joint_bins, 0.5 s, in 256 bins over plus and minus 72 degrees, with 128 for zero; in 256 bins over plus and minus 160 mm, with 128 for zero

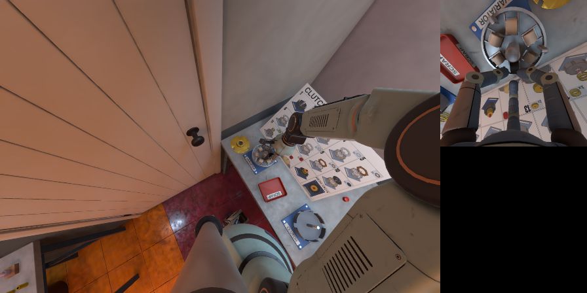R joints -39 34 115 -7 29 25, 335 280 74, -2 -2 -100, 94 33 -3, 18, tips 0 -18 146, 14 8 145, -14 8 145. Torso joints 312. Base. Camera 2 255 718, 21 29 -93, 81 -59 0

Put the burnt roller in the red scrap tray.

128 132 128 127 124 129 47 128 128 128 128 128 128 128 128 128 128 128 128 128
